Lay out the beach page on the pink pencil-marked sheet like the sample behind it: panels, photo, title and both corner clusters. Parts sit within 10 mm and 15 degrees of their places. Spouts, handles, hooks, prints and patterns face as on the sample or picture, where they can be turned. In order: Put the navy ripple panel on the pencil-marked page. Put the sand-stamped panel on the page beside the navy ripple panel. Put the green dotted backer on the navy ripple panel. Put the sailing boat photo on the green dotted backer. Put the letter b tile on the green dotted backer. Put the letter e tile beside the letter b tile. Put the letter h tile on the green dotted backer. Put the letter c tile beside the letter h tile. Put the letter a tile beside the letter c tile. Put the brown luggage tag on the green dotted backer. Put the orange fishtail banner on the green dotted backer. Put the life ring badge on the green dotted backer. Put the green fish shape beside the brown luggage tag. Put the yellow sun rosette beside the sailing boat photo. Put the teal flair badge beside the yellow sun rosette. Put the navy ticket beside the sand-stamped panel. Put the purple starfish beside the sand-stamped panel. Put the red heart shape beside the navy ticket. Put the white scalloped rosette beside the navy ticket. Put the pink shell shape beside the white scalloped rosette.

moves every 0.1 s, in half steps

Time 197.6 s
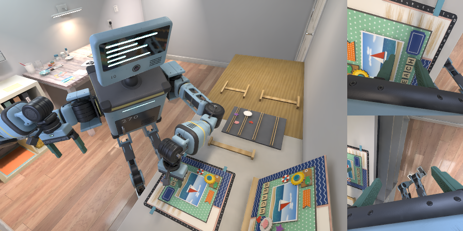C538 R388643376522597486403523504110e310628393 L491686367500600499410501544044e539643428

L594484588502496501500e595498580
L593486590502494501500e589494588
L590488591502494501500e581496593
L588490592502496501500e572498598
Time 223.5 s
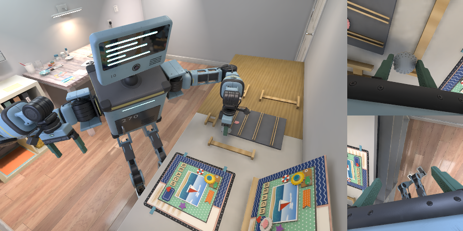C538 R388643376522597486403522504110e310628393 L557683436500600500462500408049e573636514

L419500407500502500500
L418500409500502500500e506518379
L418500409500504500500e496512377
L418502409e485512377
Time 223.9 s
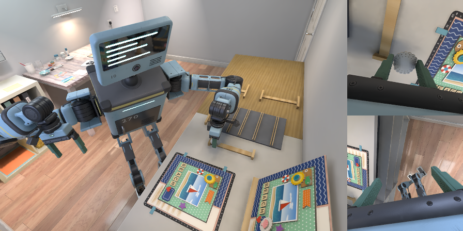C538 R388643376522597486403522504110e310628393 L540683416500600501460501408049e574641487

L418504409497504501500e474512379
L418504409e465510384
L418504409500502500500e457508388
L418506409500502500500e448504390
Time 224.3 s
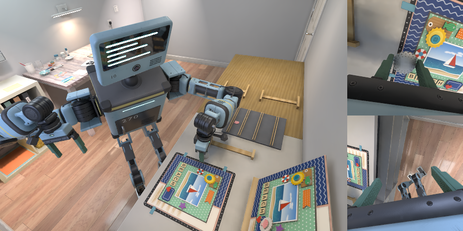C538 R388643376522597486403522504110e310628393 L522684396500600501458501409049e567643461

L417506408499504502500
L418508409
L419508407498504499500
L418510409
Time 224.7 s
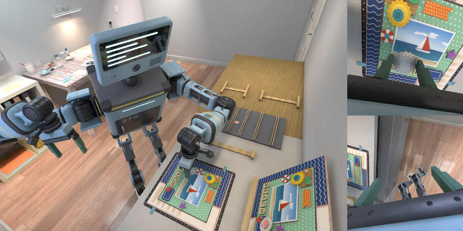C538 R388643376522597486403522504110e310628393 L504685376500600501456501410049e552643439

L418512409498504499500e411492421
L423514413
L433516421497502501500
L455534447
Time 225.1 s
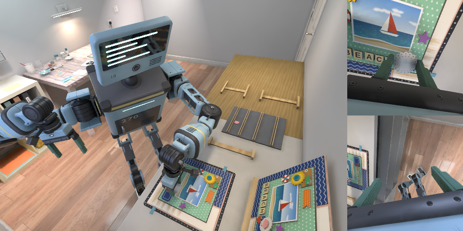C538 R388643376522597486403522504110e310628393 L488689359500600500454500411049e532642424

L478546474
L496542490
L501528498
L502520501
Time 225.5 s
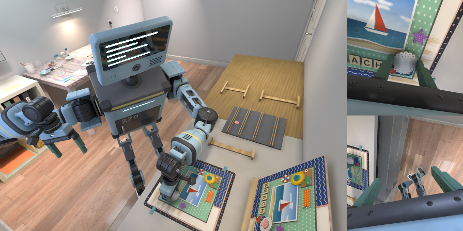C538 R388643376522597486403522504110e310628393 L487697357500600500454500411049e528646422

L502516501
L500510500
hold
hold
L500500500500500500508
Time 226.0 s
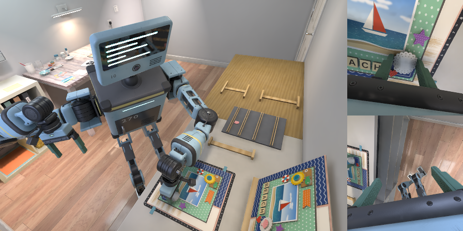C538 R388643376522597486403522504110e310628393 L487698357500600500454500411049e528648422

hold
hold
hold
hold
hold
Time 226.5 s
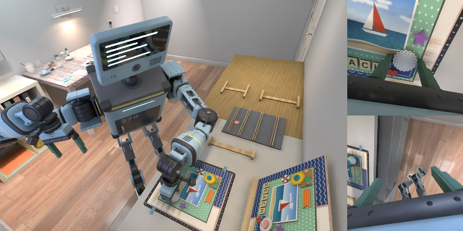C538 R388643376522597486403522504110e310628393 L487698357500600500454500411057e528648422

L500482500
L503464503500502500500
L515448517500514500500e524468505
L530444534500528500485
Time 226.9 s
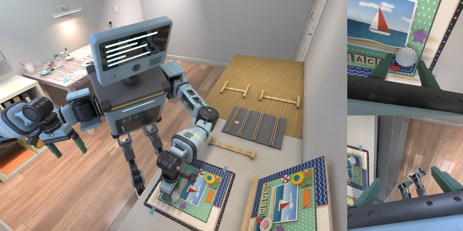C538 R388643376522597486403522504110e310628393 L488692358500600500451500413057e530644423

L551454560500546500500
L568470582502562501500
L577482592502570501500
L580486595502574501500e591494584
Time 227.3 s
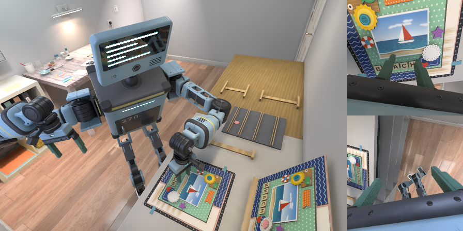C538 R388643376522597486403523504110e310628393 L501684374500600499419499441042e548642434

L580488595500576500500
L580488595501576498500
L579492597503574499500
L579494597503574499500
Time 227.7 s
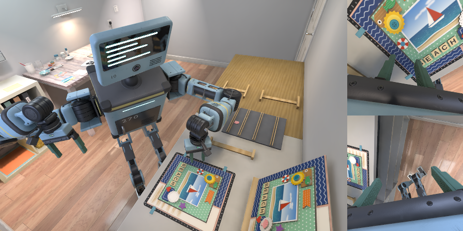C538 R388643376522597486403523504110e310628393 L518681394500600499400500493042e564641455

L580496595502574501500
L580498595502574501500e542490619
L580500595502576501500e532488623
L578500594503576499500e522490626
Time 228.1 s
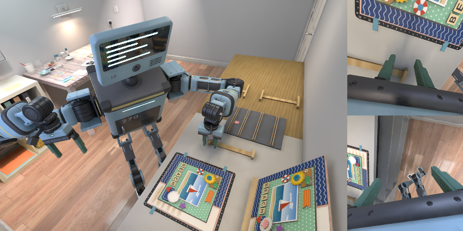C538 R388643376522597486403523504110e310628393 L536681415500600499412500547042e574639481

L578502594501574498500
L578506594500574500500
L580506595502576501500
L578508594502574501500
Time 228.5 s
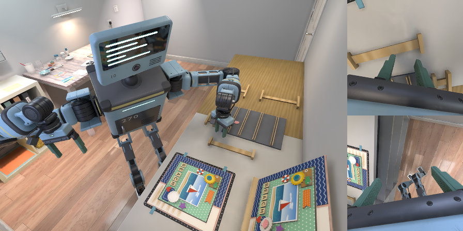C538 R388643376522597486403523504110e309628393 L553682435500600500450500586042e574637509

L575510591500574500500
L575512591501574498500
L576514589501572498500
L574516588500570500500e458482587
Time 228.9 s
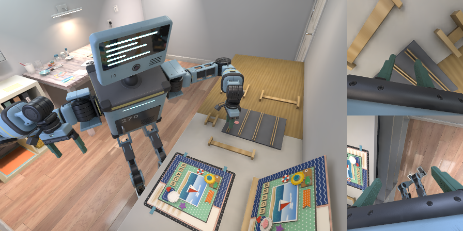C538 R388643376522597486403523504110e309628393 L569684455500600500501500600042e567631532

L570518582500566500500e460490572
L562516575500560500500e464490557
L546512556500546500500
L529508535501530498500
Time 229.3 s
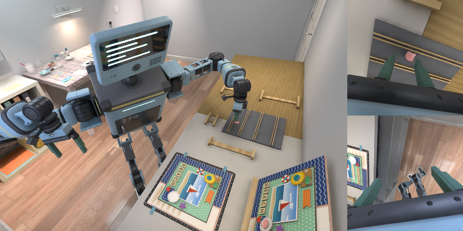C538 R388643376522597486403523504110e310628393 L582688471500600499542501591042e559629545

L515504517501516498500
L506502507
hold
hold
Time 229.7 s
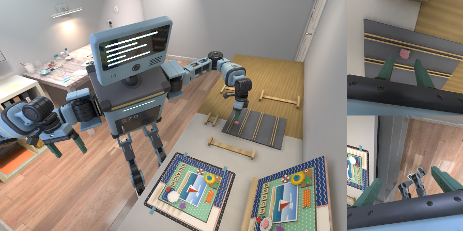C538 R388643376522597486403522504110e310628393 L584688474500600499548500587042e558628546

L498512499
L498524499
L498532499
L498534499
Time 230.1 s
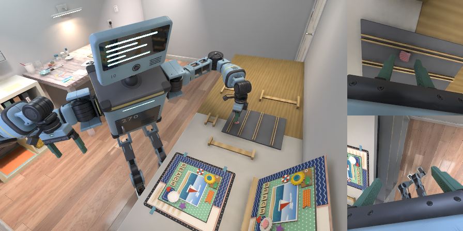C538 R388643376522597486403522504110e310628393 L584692473501600500548500588042e558628546

L498530499
L500522500
L500518500500498500500
L500516500
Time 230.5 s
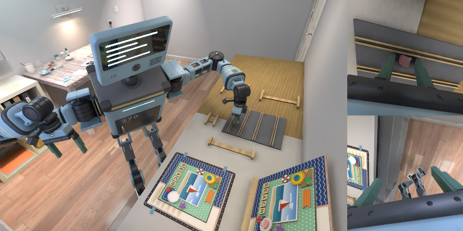C538 R388643376522597486403522504110e310628393 L584698473500600500548500588042e559629545

hold
L500502500
L500500500500500500481
hold
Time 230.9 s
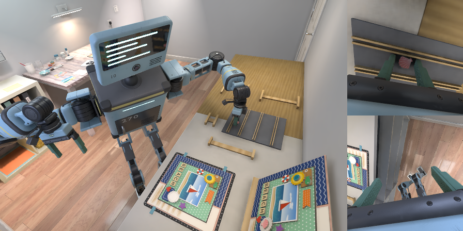C538 R388643376522597486403522504110e310628393 L584699473500600500548500588039e559629545

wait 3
L500500500500500500494
hold
hold
L500482500
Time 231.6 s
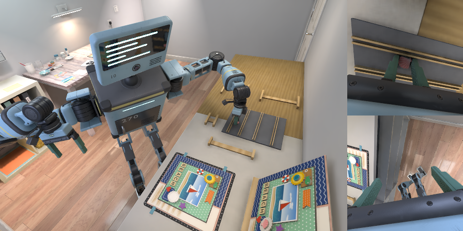C538 R388643376522597486403522504110e310628393 L584699473500600500548500588028e559629545

L499464497
L485450483500496500500
L469446464500492500500
L448458438500488500500
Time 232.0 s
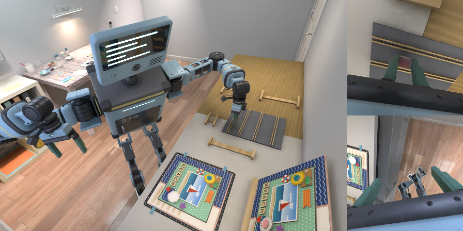C538 R388643376522597486403522504110e310628393 L579688468501600499544500590028e560629544

L431476416500482500500
L424488406502480501500
L422490406500480500500
L420490405499480502500
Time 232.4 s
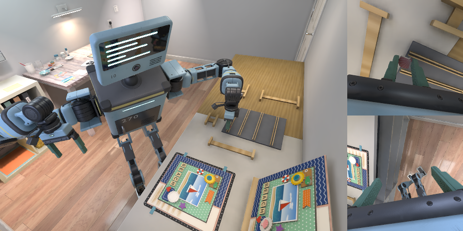C538 R388643376522597486403522504110e310628393 L563685448501600500531500595028e569633527

L420492405499478502500
L422494406500478500500e528520384
L422494406500480500500
L421494407500480500500
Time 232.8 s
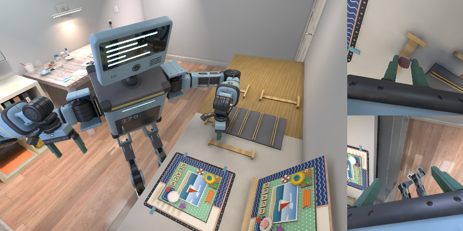C538 R388643376522597486403522504110e310628393 L545683427500600500516500599028e575638501

L421498407500478500500
L422498406498478499500
L420498405497480501500e473506375
L422500406499480502500e465500380
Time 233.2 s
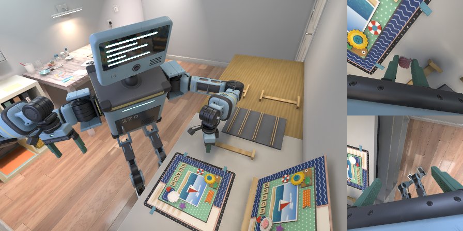C538 R388643376522597486403522504110e310628393 L531683410500600500502500600028e572641473

L420502405500480500500e455502382
L420504405498480499500e445504387
L422504406498480499500e437502395
L422506406498478499500e431502403
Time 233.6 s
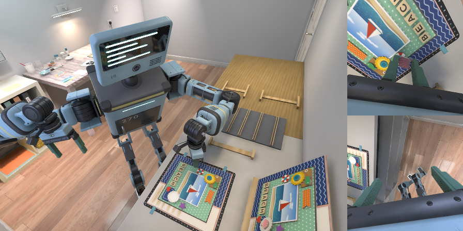C538 R388643376522597486403522504110e310628393 L511684387500600501485499599028e560642449

L421506407497478501500e425498409
L422508406497480501500
L422510406500480500500
L427512410500482500500
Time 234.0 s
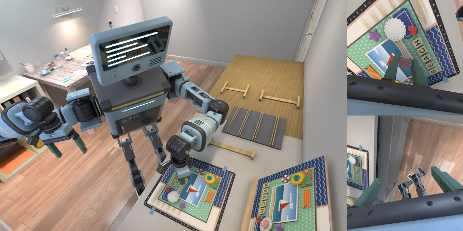C538 R388643376522597486403522504110e310628393 L496685369500600501471499596028e542641430

L434518419498484499500
L456534448497488501500
L480546475497494501500
L497542490
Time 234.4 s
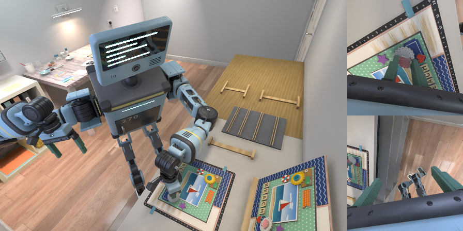C538 R388643376522597486403522504110e310628393 L486693357500600500462500593027e528644421

L501528498
L500520500
L500516500
hold
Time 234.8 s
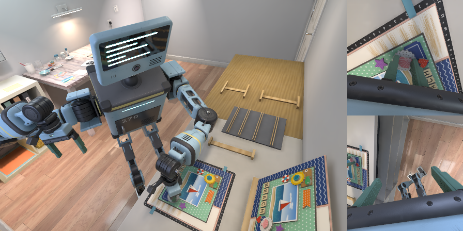C538 R388643376522597486403522504110e310628393 L486697357500600500463500593027e528647422

hold
L502500501
hold
hold
hold
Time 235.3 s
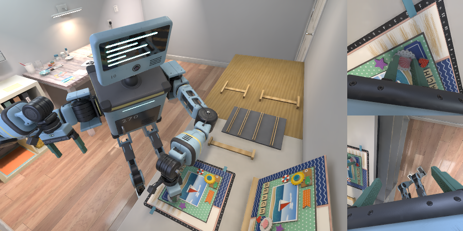C538 R388643376522597486403522504110e310628393 L486697357500600500463500593027e528647422

L500500500500500500510
L500500500500500500506
hold
hold
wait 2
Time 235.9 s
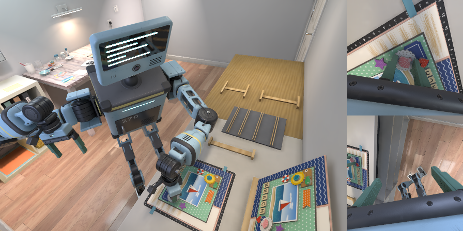C538 R388643376522597486403522504110e310628393 L486697357500600500463500593033e528647422

L500486500e503484499
L500468500
L509446506
L520434515500500500540
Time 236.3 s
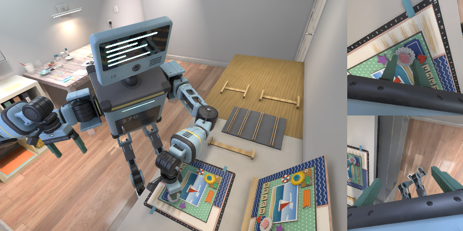C538 R388643376522597486403522504110e310628393 L487691357500600500463500593033e529643422

L540432529500500500540
L558440543500500500540
L567444549500500500540
L567446549503500499540e562470545
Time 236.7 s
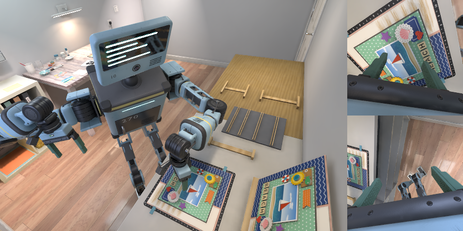C538 R388643376522597486403523504110e310628393 L498677365500600499463501593083e541637428

L567448549503500499527e561452551
L567448549e558450554
L567446549e553450556
L566448551e546456556
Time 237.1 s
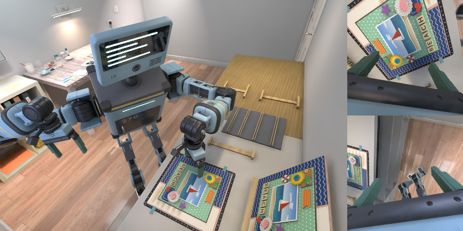C538 R388643376522597486403522504110e310628393 L512666376500600500463500593110e553627439

L565448548e543454559
L560452544e535456557
L547464534
L530476523
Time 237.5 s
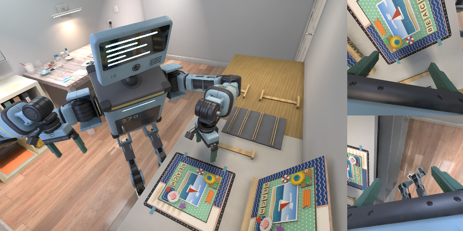C538 R388643376522597486403522504110e310628393 L524656385500600500463500593110e561619451

L513490510
hold
hold
hold
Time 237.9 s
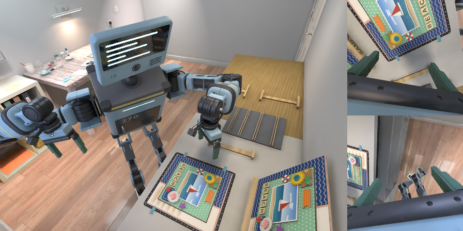C538 R388643376522597486403522504110e310628393 L526654387500600500463500593110e561619452

hold
hold
hold
hold
